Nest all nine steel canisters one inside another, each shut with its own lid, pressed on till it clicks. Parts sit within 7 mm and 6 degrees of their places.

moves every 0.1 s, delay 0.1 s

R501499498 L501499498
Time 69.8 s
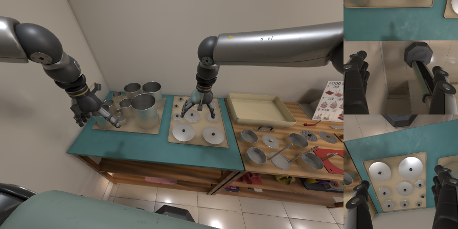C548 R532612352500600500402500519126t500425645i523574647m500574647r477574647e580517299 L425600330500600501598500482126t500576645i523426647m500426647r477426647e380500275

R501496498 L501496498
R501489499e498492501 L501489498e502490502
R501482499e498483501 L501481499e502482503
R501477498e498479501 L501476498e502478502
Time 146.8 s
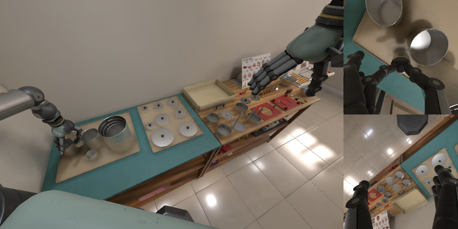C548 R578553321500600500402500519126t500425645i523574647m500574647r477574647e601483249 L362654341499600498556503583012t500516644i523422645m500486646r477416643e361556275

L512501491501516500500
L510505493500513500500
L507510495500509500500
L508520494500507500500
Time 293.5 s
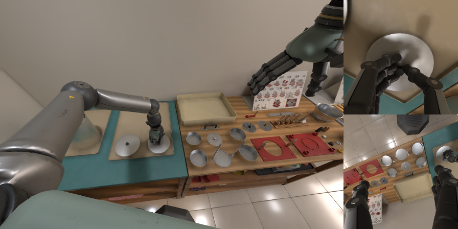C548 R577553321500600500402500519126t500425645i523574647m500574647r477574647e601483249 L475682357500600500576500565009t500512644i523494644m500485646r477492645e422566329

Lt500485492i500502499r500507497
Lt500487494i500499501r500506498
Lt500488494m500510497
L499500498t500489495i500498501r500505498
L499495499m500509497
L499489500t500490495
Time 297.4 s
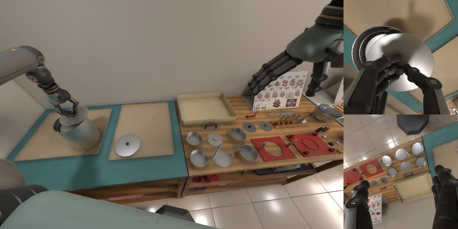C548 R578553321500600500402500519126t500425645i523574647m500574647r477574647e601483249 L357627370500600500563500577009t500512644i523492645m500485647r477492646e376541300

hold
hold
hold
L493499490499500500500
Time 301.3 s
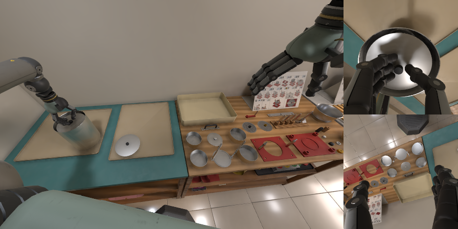C548 R578553321500600500402500519126t500425645i523574647m500574647r477574647e601483249 L351636364499600498563502577024t500518645i523484646m500477647r477481646e373545297

Lm500503500
L501497498m500503500
L501486498
L503476498t500503500i500497500m500499500r500498500
L513480497501500500500t500504500i500496500m500498500r500497500
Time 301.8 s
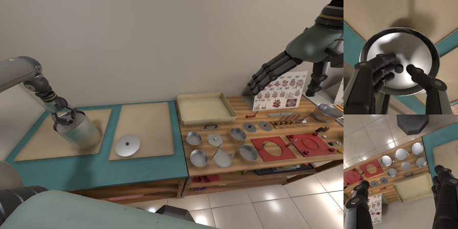C548 R578553321500600500402500519126t500425645i523574647m500574647r477574647e601483249 L351633364499600498563502577023t500520645i523482646m500480647r477481646e373544297

L525489494
L538495492501500499500
L548498491
L552498491e496499493
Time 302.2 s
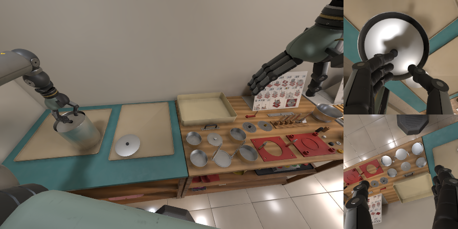C548 R578553321500600500402500519126t500425645i523574647m500574647r477574647e601483249 L361628363500600499563501577028t500524645i523478646m500478647r477478646e370543292

L549498491501499500500e499498498
L538500492e500497499
L528502494e502499503
L523508495
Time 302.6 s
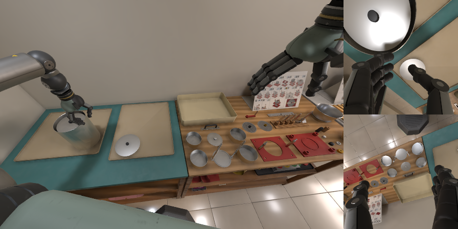C548 R578553321500600500402500519126t500425645i523574647m500574647r477574647e601483249 L381628359499600501562500578029t500524645i523478646m500478647r477478646e368542289

L523517494
L528526494
L534533494
L537536493
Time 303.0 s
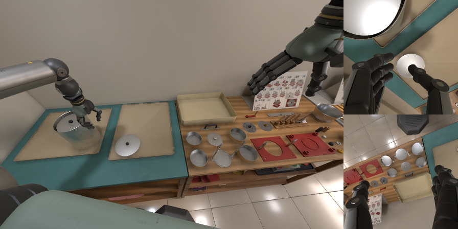C548 R577553321500600500402500519126t500425645i523574647m500574647r477574647e601483249 L392636358499600500562500578029t500524645i523478646m500478647r477478646e369544291

L537536492500500499500
L536535492
L536536493
L536536493500499500500
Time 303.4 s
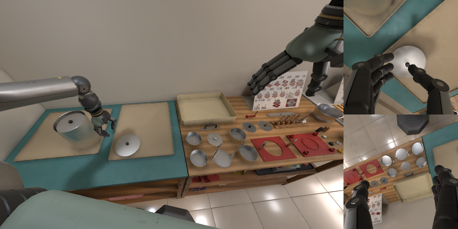C548 R577553321500600500402500519126t500425645i523574647m500574647r477574647e601483249 L408652355500600500563500578029t500524645i523478646m500478647r477478646e373548298

L535534493
L530529494
L521520495
L511510496
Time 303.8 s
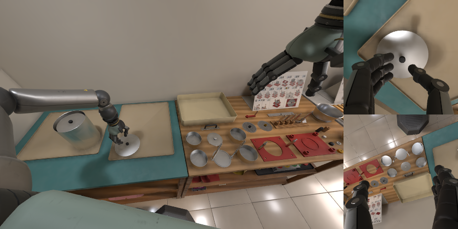C548 R577553321500600500402500519126t500425645i523574647m500574647r477574647e601483249 L422667353499600500562501579029t500524645i523478646m500478647r477478646e381554307

hold
L500499499
hold
hold
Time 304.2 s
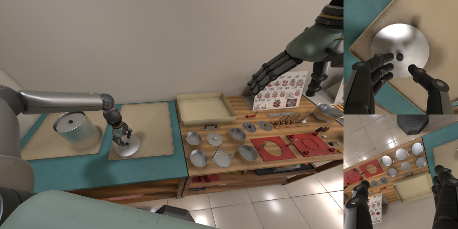C548 R577553321500600500402500519126t500425645i523574647m500574647r477574647e601483249 L425670352500600500562500579029t500524645i523478646m500478647r477478646e383555309

hold
L500499500
hold
hold
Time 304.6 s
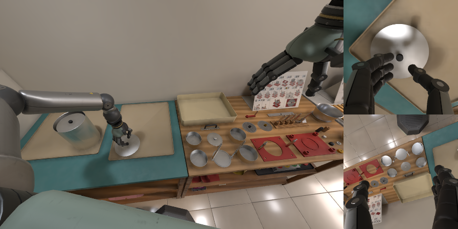C548 R577553321500600500402500519126t500425645i523574647m500574647r477574647e601483249 L425670352500600500562500579029t500524645i523478646m500478647r477478646e383555309

hold
L496510500
L493520501
L495521501
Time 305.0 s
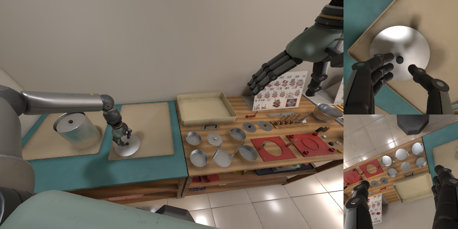C548 R577553321500600500402500519126t500425645i523574647m500574647r477574647e601483249 L424674353500600500562500579029t500524645i523478646m500478647r477478646e383556309

L498516500
L500513499
L501509499e501511499
L501505499e499510497
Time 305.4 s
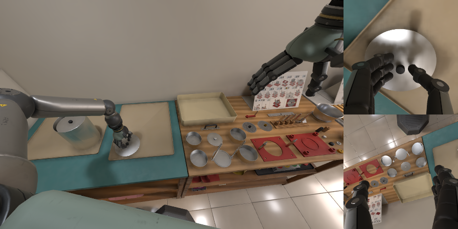C548 R577553321500600500402500519126t500425645i523574647m500574647r477574647e601483249 L423681353500600500562500578029t500524645i523478646m500478647r477478646e385560310

L500501498t500499500i500501500m500502500r500501500e499506498
L500500499t500496500i500505500m500505500r500505500e501503501
Lt500492500i500508500m500509500r500508500
Lt500490500i500511500m500510500r500510500
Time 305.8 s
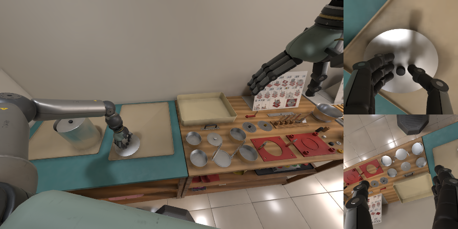C548 R577553321500600500402500519126t500425645i523574647m500574647r477574647e601483249 L422682353500600500562500578025t500522645i523480646m500480647r477480647e384563310

Lt500496500i500505500m500506500r500505500
L501501499t500496500i500505500m500506500r500505500
Lt500496499i500502499m500503499r500502499
Lt500486494i500507497m500508497r500507497
Lt500478489i500511495m500513495r500511495
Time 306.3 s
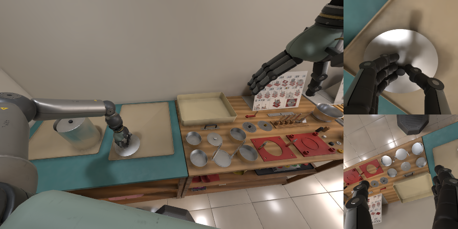C548 R577553321500600500402500519126t500425645i523574647m500574647r477574647e601483249 L422682353499600500562500579012t500516645i523488646m500486647r477488646e385563310

Lt500480490i500509496m500512495r500509496
Lt500483492i500505499r500507498
Lt500485493
Lt500486494i500499501m500512496
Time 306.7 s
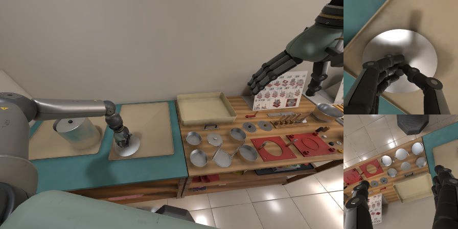C548 R577553321500600500402500519126t500425645i523574647m500574647r477574647e601483249 L423682353499600500562500579007t500512643i523498642m500487646r477491645e385563310

Lt500488494m500511496r500506497
Lt500489495i500498501m500510497r500505498
L500499498t500490496i500498501
L500494499t500491496i500498501m500509497r500504499
L499486500t500493497i500497501m500508498r500503499
L496473500t500495498i500496501m500507498r500502499
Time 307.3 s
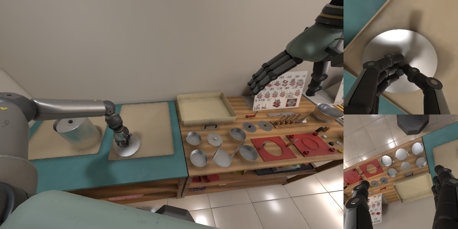C548 R577553321500600500402500519126t500425645i523574647m500574647r477574647e601483249 L422681353500600500562501578008t500512644i523496644m500487647r477491645e384563310

L490463499t500496499
L483455500t500495498r500503499
L476454500t500494497i500501500m500508497
L473453500500500500500t500492497r500504499
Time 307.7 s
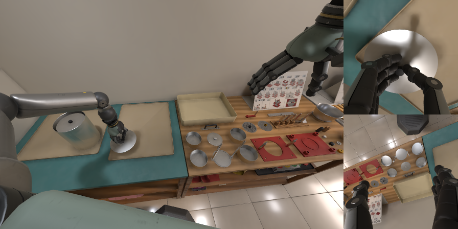C548 R577553321500600500402500519126t500425645i523574647m500574647r477574647e601483249 L418667354500600500562500578008t500513644i523493645m500487647r477490646e378556304

L473453501t500493497
L473451501r500504498e488484483
L474452500t500494497e490485485
L474453500i500499500e493484487
